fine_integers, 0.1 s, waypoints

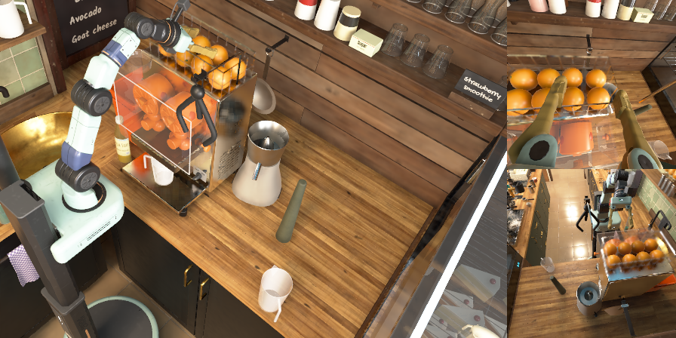R 494 -31 1561, 85 -15 -51, -24 -97 -11, 78. Camera -301 -710 2264, 57 32 -76, 61 -78 13
49365,-3114,156133,26721,-4078,15455,7775

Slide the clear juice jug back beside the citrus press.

43397,-242,156490,27745,-4862,14501,9975
